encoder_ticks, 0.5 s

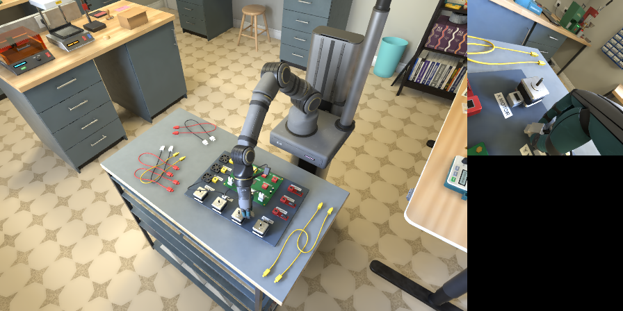R joints 20 39 29 89 7 28 -31, 585 87 890, -10 10 -99, 89 45 -5, 5, tips 13 26 104, 13 52 105, 5 37 60. Torso joints 510. Base. Camera 1006 405 1758, -51 -45 -73, -62 78 -5
2281,2488,2380,3058,2131,2368,1694,5,13,26,104,13,52,105,5,37,60,510,0,0,2048

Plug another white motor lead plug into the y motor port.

2293,2425,2390,3063,2143,2420,1709,0,14,39,100,15,40,100,5,37,55,510,0,0,2048
